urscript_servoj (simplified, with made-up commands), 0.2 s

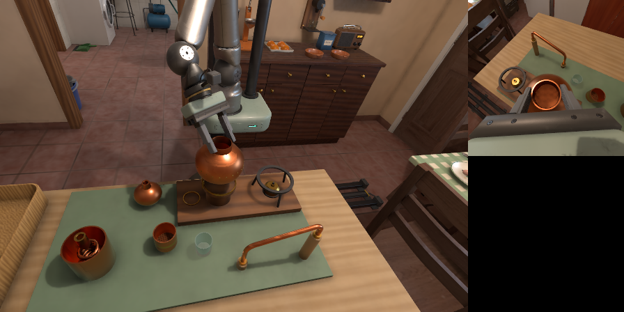R joints 49 8 22 122 55 43 78, 504 -101 1055, 55 39 -74, 57 -82 0, 58. Torso joints 501. Camera 960 -204 1429, -72 22 -66, 20 97 11
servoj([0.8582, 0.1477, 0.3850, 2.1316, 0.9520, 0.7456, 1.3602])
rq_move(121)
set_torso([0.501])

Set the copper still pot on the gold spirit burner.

servoj([0.7965, 0.1244, 0.4240, 2.1592, 0.9638, 0.7364, 1.3613])
rq_move(150)
